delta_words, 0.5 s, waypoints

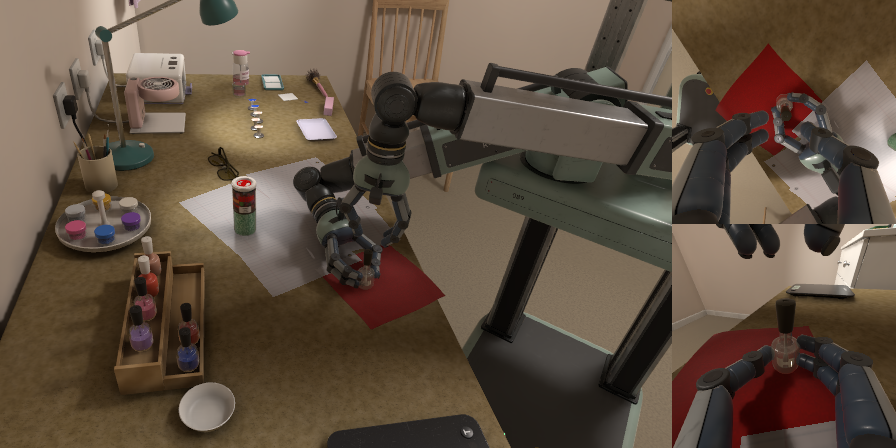R 107 630 721, 46 23 -86, -88 -3 -48, 23, tips 0 -19 145, 12 22 146, -12 21 146. L 109 528 715, 0 100 -1, -97 0 26, 34, tips 0 26 146, 12 -25 147, -12 -25 147. Camera 656, 5 58 81, 100 -8 0

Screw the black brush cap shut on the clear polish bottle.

R down 4 tipaway 0 close 15t500526488i500479492m500481493 L down 5 tipaway 1 ccw 2 open 1t500500500i500500500m500499500
